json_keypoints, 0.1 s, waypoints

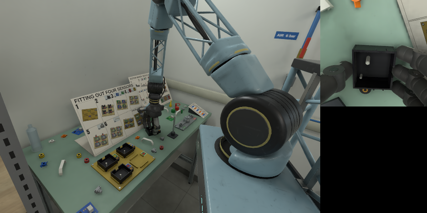R 401 -454 33, 1 0 -100, 58 -82 0, 58, tips 0 -43 176, 30 40 178, 0 39 178, -30 40 178. Base. Camera 250 362 584, 12 -89 -43, -98 -17 8
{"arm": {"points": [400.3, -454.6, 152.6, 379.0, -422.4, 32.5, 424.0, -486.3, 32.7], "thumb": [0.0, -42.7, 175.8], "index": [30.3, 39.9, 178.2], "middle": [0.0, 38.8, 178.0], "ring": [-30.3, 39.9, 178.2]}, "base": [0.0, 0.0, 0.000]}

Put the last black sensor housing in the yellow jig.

{"arm": {"points": [400.3, -454.2, 153.2, 380.4, -424.0, 33.0, 422.6, -484.0, 33.3], "thumb": [0.0, -44.1, 175.7], "index": [30.3, 39.5, 178.2], "middle": [0.0, 33.0, 178.0], "ring": [-30.3, 39.6, 178.1]}, "base": [-0.1, 0.0, -0.001]}
